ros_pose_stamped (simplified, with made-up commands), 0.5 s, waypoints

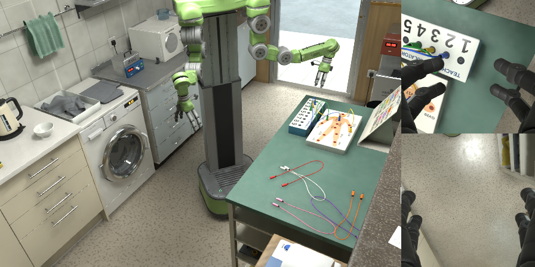R 397 -341 1064, -2 3 -100, 87 48 0, 126, tips 18 -74 147, 18 74 147, -18 74 147, -18 -74 147. L 157 584 965, 7 -30 -95, -82 52 -22, 58, tips 19 38 139, 18 -36 138, -18 -37 139, -18 37 139. Base. Camera 1977 -622 2111, -80 17 -57, 27 96 -9
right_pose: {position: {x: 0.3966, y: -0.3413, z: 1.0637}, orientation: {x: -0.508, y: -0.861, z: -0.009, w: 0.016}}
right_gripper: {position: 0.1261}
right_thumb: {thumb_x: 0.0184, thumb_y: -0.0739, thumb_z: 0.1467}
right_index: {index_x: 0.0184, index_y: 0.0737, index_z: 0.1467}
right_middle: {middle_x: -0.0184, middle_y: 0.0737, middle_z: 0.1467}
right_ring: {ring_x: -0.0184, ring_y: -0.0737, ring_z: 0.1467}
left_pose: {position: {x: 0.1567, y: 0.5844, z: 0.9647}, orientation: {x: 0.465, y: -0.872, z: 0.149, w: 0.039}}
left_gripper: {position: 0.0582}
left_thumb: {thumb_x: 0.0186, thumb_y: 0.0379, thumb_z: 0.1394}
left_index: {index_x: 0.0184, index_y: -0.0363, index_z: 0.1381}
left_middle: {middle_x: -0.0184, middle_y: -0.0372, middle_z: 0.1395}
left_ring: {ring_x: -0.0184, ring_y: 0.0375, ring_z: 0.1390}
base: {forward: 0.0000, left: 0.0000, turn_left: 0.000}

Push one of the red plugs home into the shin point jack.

right_pose: {position: {x: 0.3965, y: -0.3413, z: 1.0637}, orientation: {x: -0.502, y: -0.865, z: -0.008, w: 0.017}}
right_thumb: {thumb_x: 0.0184, thumb_y: -0.0738, thumb_z: 0.1467}
right_index: {index_x: 0.0184, index_y: 0.0736, index_z: 0.1467}
right_middle: {middle_x: -0.0184, middle_y: 0.0736, middle_z: 0.1467}
right_ring: {ring_x: -0.0184, ring_y: -0.0736, ring_z: 0.1467}
left_pose: {position: {x: 0.2089, y: 0.5380, z: 0.9756}, orientation: {x: 0.287, y: -0.943, z: 0.166, w: 0.019}}
left_gripper: {position: 0.0338}
left_thumb: {thumb_x: 0.0186, thumb_y: 0.0257, thumb_z: 0.1307}
left_index: {index_x: 0.0184, index_y: -0.0226, index_z: 0.1307}
left_middle: {middle_x: -0.0184, middle_y: -0.0226, middle_z: 0.1306}
left_ring: {ring_x: -0.0184, ring_y: 0.0230, ring_z: 0.1303}
base: {forward: 0.0007, left: 0.0000, turn_left: 0.000}
